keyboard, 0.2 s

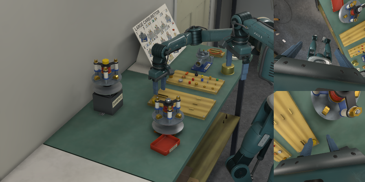R 87 1056 1749, 0 100 0, -66 0 -75, 46. L 377 806 1477, 0 100 0, -30 0 96, 110. Base. Camera 1198, -1 52 85, 100 2 0

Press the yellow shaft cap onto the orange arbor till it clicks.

R> a6 f31 w32 e3
